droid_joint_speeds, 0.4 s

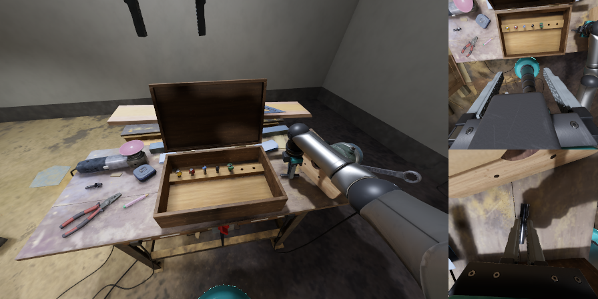R joints 40 37 -34 63 39 -92 -73, 455 -371 802, -3 -17 -99, -98 18 0, 11. L joints 147 2 -130 54 -26 104 -142, 400 19 1318, 0 0 -100, 0 -100 0, 80. Torso joints 279. Camera 92 -14 1334, 73 -12 -68, -16 -99 0

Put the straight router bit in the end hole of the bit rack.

[0.03, -0.14, 0.27, -0.17, -0.13, -0.26, 1.21, 1.00, 0.00, 0.00, 0.00, 0.00, 0.00, 0.00, 0.00, 0.00, 0.000]
